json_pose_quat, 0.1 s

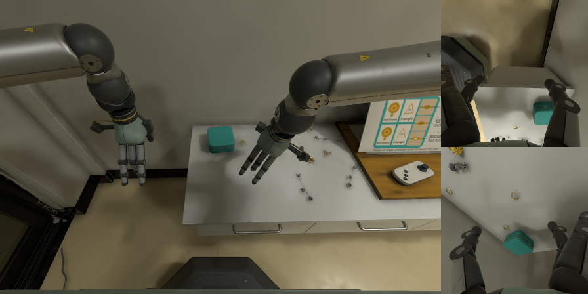R 503 -139 112, 35 4 -93, -78 57 -27, 119, tips 0 -70 145, 23 103 129, 0 67 147, -23 103 129. L 477 227 131, 1 0 -100, 100 -1 1, 109, tips 0 65 145, 23 -102 129, 0 -62 147, -23 -102 129. Base. Head 0 50. Camera 130 0 579, 64 0 -77, 0 -100 0
{"right": {"position": [0.503, -0.139, 0.112], "rotation": [0.168, -0.459, 0.870, -0.068], "gripper": 0.119, "thumb": [0.000, -0.070, 0.145], "index": [0.023, 0.103, 0.129], "middle": [0.000, 0.067, 0.147], "ring": [-0.023, 0.103, 0.129]}, "left": {"position": [0.477, 0.227, 0.131], "rotation": [0.004, 0.710, 0.704, 0.005], "gripper": 0.109, "thumb": [0.000, 0.065, 0.145], "index": [0.023, -0.102, 0.129], "middle": [0.000, -0.062, 0.147], "ring": [-0.023, -0.102, 0.129]}, "base": [0.000, 0.000, 0.000], "head": [0.001, 0.874]}

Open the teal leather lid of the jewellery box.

{"right": {"position": [0.521, -0.091, 0.105], "rotation": [0.270, -0.315, 0.908, -0.063], "gripper": 0.113, "thumb": [0.000, -0.068, 0.146], "index": [0.023, 0.102, 0.130], "middle": [0.000, 0.062, 0.148], "ring": [-0.023, 0.102, 0.130]}, "left": {"gripper": 0.093, "thumb": [0.000, 0.058, 0.145], "middle": [0.000, -0.051, 0.147]}, "head": [-0.001, 0.874]}
